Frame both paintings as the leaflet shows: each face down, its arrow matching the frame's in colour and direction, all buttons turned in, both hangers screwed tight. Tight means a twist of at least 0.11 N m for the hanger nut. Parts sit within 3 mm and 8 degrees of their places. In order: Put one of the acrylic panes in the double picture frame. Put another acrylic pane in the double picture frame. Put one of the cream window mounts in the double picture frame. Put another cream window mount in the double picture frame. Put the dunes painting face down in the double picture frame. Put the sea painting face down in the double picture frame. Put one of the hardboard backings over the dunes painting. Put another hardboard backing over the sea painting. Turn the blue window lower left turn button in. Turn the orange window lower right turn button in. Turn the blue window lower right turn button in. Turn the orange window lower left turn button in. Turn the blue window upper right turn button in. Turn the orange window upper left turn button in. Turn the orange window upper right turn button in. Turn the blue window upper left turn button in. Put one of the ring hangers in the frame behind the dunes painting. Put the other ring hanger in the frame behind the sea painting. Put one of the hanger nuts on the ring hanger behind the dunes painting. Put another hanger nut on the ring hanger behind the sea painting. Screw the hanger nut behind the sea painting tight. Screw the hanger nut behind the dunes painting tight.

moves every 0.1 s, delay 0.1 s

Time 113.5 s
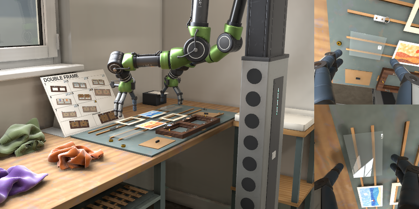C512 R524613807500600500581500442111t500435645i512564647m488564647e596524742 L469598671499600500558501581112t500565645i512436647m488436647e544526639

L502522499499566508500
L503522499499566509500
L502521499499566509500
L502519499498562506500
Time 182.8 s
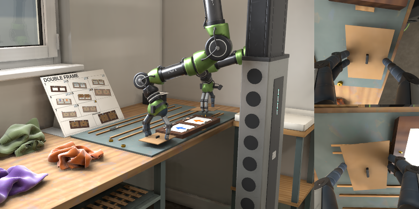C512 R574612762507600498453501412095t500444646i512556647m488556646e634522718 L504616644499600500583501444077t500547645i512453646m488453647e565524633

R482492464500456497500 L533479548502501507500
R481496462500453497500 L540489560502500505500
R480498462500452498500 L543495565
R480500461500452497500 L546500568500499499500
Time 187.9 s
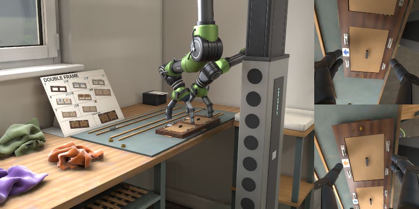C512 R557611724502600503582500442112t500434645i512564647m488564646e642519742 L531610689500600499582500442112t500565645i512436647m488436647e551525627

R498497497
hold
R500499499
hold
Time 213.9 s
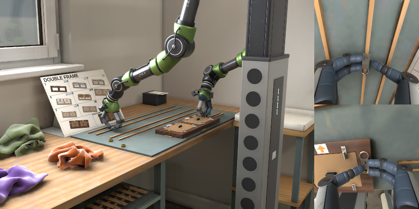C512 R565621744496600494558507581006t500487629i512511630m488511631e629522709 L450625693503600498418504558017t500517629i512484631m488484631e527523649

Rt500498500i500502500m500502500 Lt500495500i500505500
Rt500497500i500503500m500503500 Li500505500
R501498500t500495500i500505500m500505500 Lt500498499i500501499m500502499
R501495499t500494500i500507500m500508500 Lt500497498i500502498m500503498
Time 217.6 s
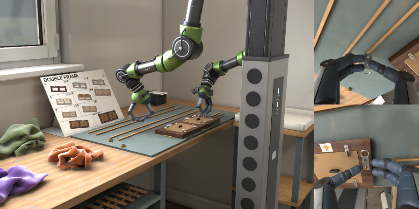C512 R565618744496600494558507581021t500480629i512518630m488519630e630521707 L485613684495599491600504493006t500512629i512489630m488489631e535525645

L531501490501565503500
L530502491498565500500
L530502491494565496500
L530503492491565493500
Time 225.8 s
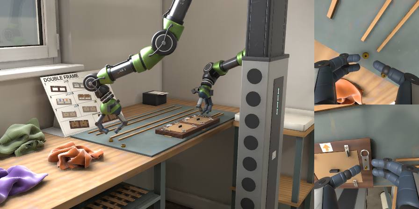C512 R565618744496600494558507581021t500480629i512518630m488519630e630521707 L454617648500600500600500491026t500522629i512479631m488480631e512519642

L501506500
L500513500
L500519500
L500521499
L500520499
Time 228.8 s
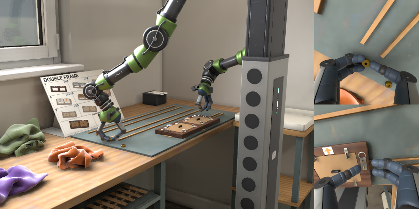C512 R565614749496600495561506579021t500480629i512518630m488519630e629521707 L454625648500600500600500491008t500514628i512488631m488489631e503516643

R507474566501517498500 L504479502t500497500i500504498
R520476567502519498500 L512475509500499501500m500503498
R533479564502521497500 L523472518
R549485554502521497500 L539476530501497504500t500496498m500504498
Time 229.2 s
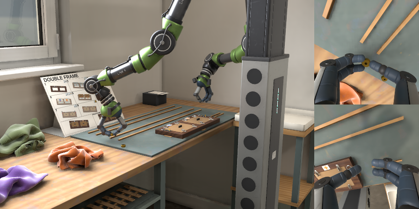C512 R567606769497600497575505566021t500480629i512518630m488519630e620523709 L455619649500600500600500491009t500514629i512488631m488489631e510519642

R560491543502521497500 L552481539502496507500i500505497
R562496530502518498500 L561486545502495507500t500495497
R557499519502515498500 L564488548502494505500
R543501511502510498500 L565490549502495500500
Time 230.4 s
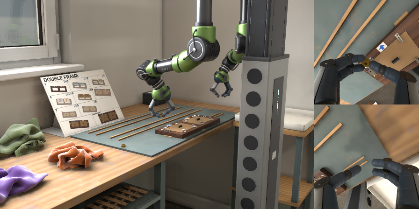C512 R594603785500600500591500541021t500480629i512518630m488519630e609524709 L511610694499600499600501504008t500513628i512488631m488489631e550526635

L565504550501496499500
L565504550501495499500
L565505550501495499500
L565507550501495499500
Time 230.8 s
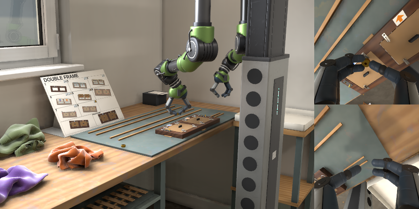C512 R594603785500600500591500541021t500480629i512518630m488519630e610524709 L531611710499600499600502508008t500513628i512488631m488489631e548526634

L565509550501495499500i500506496
L565510550501495498500
L563511549501496498500
L558510545501496499500
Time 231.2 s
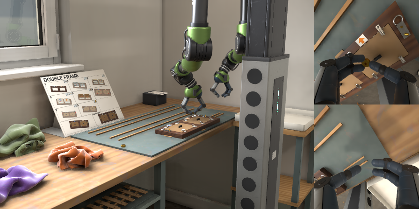C512 R594603785500600500591500541021t500480629i512518630m488519630e610524709 L551614726499600499599501513008t500513628i512488631m488489631e545526643

L550509538501497499500
L537507527501497499500
L524506518
L513504509
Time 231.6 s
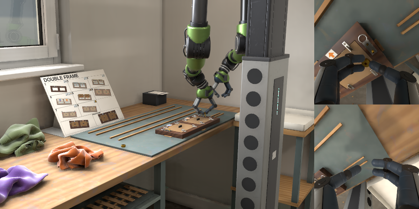C512 R594603785500600500591500541021t500480629i512518630m488519630e610524709 L566617737499600499599501516008t500513628i512488631m488489631e546524656

hold
L502501501501500500500
hold
hold
hold
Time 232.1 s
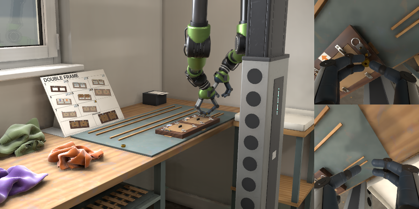C512 R594603785500600500591500541021t500480629i512518630m488519630e610524709 L568618739500600500599500517008t500513628i512488631m488489631e547524659

hold
L500499502t500497499m500504498
L499499505
L499499507t500498500i500505497
L499500507
Lm500503499
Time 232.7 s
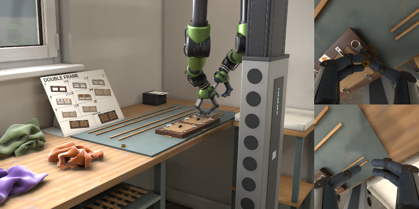C512 R594603785500600500591500541021t500480629i512518630m488519630e610524709 L568618741500600500599500517008t500514629i512488631m488489631e547523661

hold
L500501500
L500502499
L500503499
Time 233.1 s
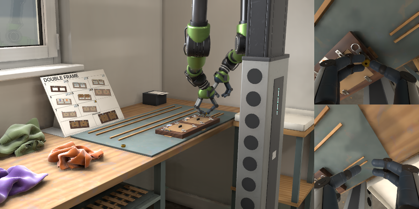C512 R594603785500600500591500541021t500480629i512518630m488519630e610524709 L568618742500600500599500517009t500515629i512488631m488489631e547523662

L500504499i500504497
L500505499
L500506499
hold
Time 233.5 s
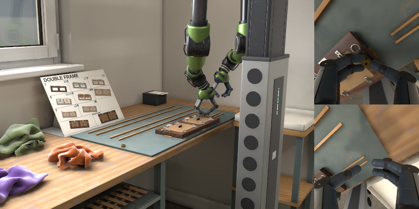C512 R594603785500600500591500541021t500480629i512518630m488519630e610524709 L568619742500600500599500517009t500515629i512488630m488489631e547523663

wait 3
Lt500499499i500502499m500501499
Lt500499500i500501500m500501500
Lt500502500i500498500m500498500
Lt500503500i500497500m500497500
Lt500504500i500495500m500496500
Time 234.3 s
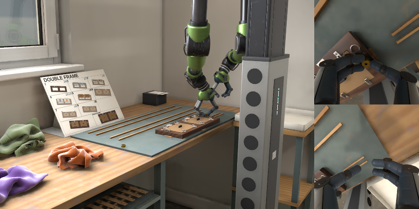C512 R594603785500600500591500541021t500480629i512518630m488519630e610524709 L568620742500600500599500517011t500516630i512487630m488488631e547522664

Lt500504500m500496500
Lt500501500i500496500
hold
Li500497501
Li500499500
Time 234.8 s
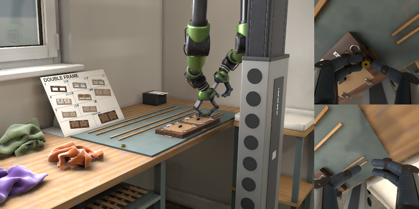C512 R594603785500600500591500541021t500480629i512518630m488519630e610524709 L568620742500600500599500517019t500519629i512482630m488484631e547522664

R500499498500497500500 L500499499
R499500497500492500500 L500496499i500501500
R497501494500482500500 L500493499m500497500
R494502490500469500500 L501489499m500498500
R492503486502456500500 L498488496t500503500i500497501m500495500
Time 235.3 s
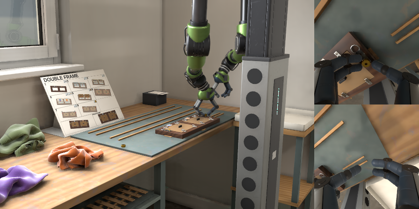C512 R594604785500600500588500548021t500480629i512518630m488519630e610524710 L567619742500600500599500517019t500519629i512482630m488484631e547523663

R489504482504445499500 L494487490500499500500
R488506479506439499500 L483488479500496500500t500503500
R488506477508436499500 L471488465500493500500
R488505477509434499500 L459490451500490500500
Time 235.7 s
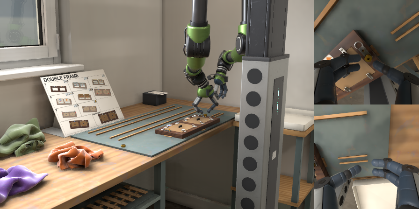C512 R591605780500600504551497586021t500480629i512518630m488519630e612524711 L566616740500600500598500518025t500521629i512480631m488479631e546524658

R488505477508434499500 L451490442500489500500
R488505478506433498500 L447490437500488500500
R488505480504433497500 L446490435500487500500
R488505481501433496500 L446492435500487501500
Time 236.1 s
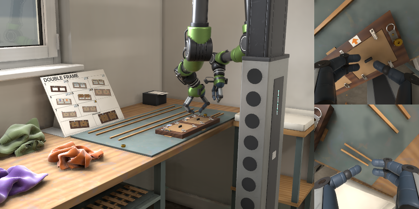C512 R587607773496599512480488597021t500480629i512518630m488519630e618523708 L551612724501600500596499529026t500522630i512480631m488479631e546526639

R489505481498434494500 L446494435500487501500
R489506481496434492500 L445496436499487501500
R488506481494434491500 L445497436499487501500
R487506481494434491500 L445498436499487501500
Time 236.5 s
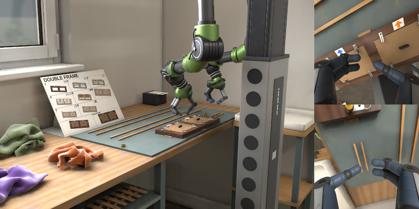C512 R583609767494600507419491558021t500480629i512518630m488519630e624523711 L534610704501600501590499543026t500522630i512480631m488479631e553524623

R487506480497434493500 L445500435499487501500
R487506480499434496500 L445501435499487501500
R488506479500433498500 L445503435499487501500
R488506480500433500500 L445504435499488501500
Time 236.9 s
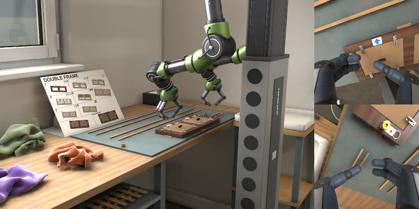C512 R579611761500600501401500489021t500480629i512518630m488519630e629523716 L516610683501600501583499555026t500522630i512480631m488479631e564523624

R488506480500433500500 L445505435499488501500
R489506480500433500500 L444506435498487501500
R488505480500433500500 L444508435498487501500
R488505480500433500500 L444510435498487501500
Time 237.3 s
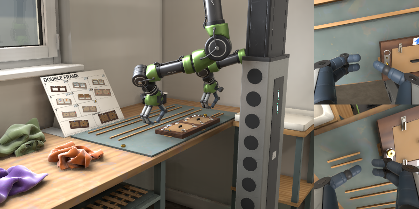C512 R575613755500600500434500425021t500480629i512519630m488519630e638521721 L498611663501600501575499566026t500522630i512480631m488479631e563524635

R488505479500433501500 L444511434499488500500
R488506480500435501500 L446511437499488500500
R490506481499438501500 L451510443499489500500
R490505483500445501500 L461508454499491501500
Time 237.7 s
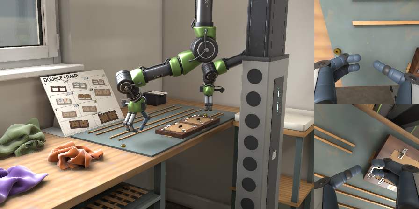C512 R571615749501600500502500400021t500480629i512519630m488519630e647518727 L481614643500600501565499576026t500522630i512480631m488479631e548526639

R492504485500452501500 L472506467499494501500
R494504488500462501500 L483504479499496500500
R496505492499474501500 L492502489499498500500
R498505496499484501500
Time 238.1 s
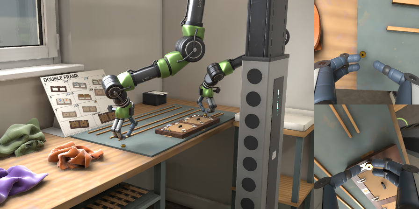C512 R568617744501600501556500417021t500480629i512518630m488519630e651516729 L470617631500600501558499581026t500522630i512480631m488479631e536525636

hold
R500502499
hold
hold
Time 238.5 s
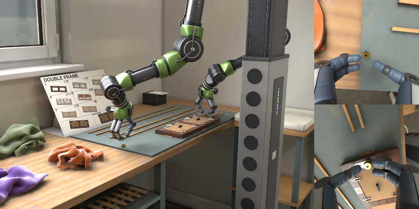C512 R567618743500600500567500425021t500480629i512518630m488519630e652516727 L469617630500600500558500582026t500522630i512480631m488479631e534525635

hold
hold
L500506501
L500512501
L500518501
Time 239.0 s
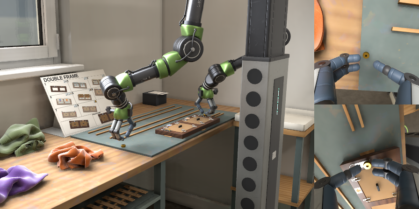C512 R567618742500600500567500425021t500480629i512518630m488519630e652516727 L469618630500600500558500582026t500522630i512480631m488479631e534525635

L500521501
L500520500
L500516500
L501510500
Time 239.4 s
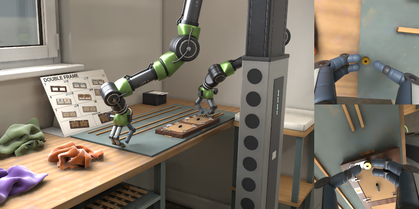C512 R567618742500600500567500425021t500480629i512518630m488519630e652516727 L469625630500600500558500582026t500522630i512480631m488479631e531525634

hold
hold
Lt500496501i500504500m500505500
Li500505500
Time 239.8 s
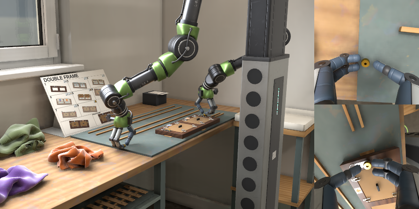C512 R567618742500600500567500425021t500480629i512518630m488519630e652516727 L469626630500600500558500582026t500522629i512480631m488479631e529524634

Lt500496501i500505500m500506500
Lt500495500i500505500m500506499
Lt500495500i500505500m500506499
Lt500495500i500505500m500505500
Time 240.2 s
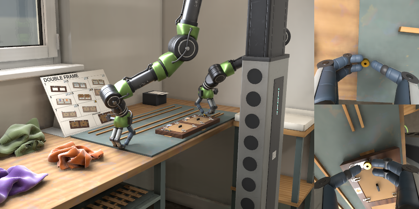C512 R567618742500600500567500425021t500480629i512518630m488519630e652516728 L469626630500600500558500582014t500516629i512485631m488486631e529524634

Lt500498501i500505500m500505500
Lt500499500i500501499m500501499
Lt500498498i500502498m500502498
Lt500496498i500502498m500503498
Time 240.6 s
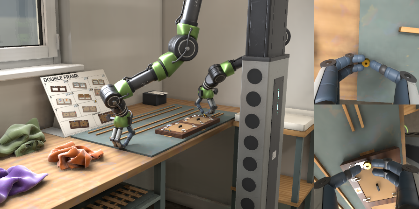C512 R567618742500600500567500425021t500480629i512518630m488519630e652516728 L469626630500600500558500582010t500515629i512488631m488488631e529524634

Lm500503498
hold
hold
hold
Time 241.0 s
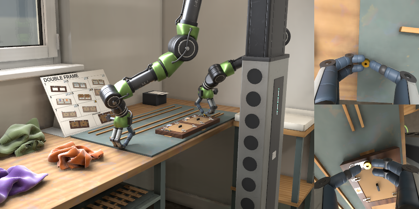C512 R567618742500600500567500425021t500480629i512518630m488519630e652516728 L469626630500600500558500582009t500514629i512488630m488488631e529524634

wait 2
L501499500
L500496500
L500492500
L500488500
L501483501
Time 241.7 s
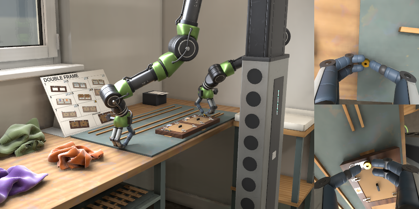C512 R567618742500600500567500425021t500480629i512518630m488519630e652516727 L469626630500600500558500582009t500514629i512488631m488487631e530524634

L500478504500499500500
L497473517500496500500
L493471534500491500500
L490475554500486500500
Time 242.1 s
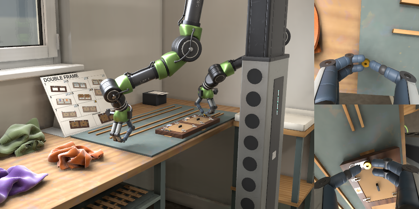C512 R567618742500600500567500425021t500480629i512518630m488519630e652516727 L468619632500600500557500582009t500514629i512488631m488487631e533525635

L490481569500482500500
L500487578501477500500
L515492580501474500500
L537496571501471501500
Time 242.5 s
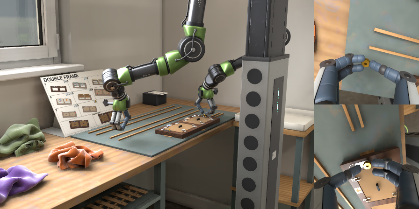C512 R567618742500600500567500425021t500480629i512519630m488519630e652516728 L465613651500600499541501591009t500514629i512488631m488487631e538526638

L556500558501471501500
L572503541502473501500
L581505526502475501500
L585508512502478501500
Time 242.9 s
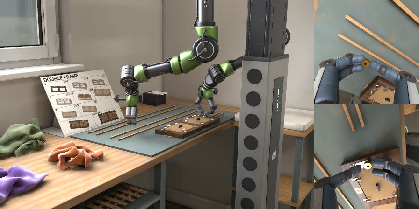C512 R567618743500600500567500425021t500480629i512518630m488519630e652516728 L479612671500600498512502599009t500514629i512488631m488487631e556525636

L586510502501480500500
L580510496501483500500
L570509494501486500500
L552508495501490500500
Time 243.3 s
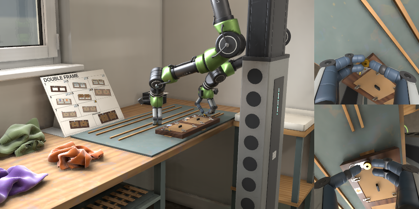C512 R567618742500600500567500425021t500480629i512518630m488519630e652516727 L506615674500600499489501599009t500514629i512488631m488487631e577520623

L534507496501494500500
L518505498
hold
hold
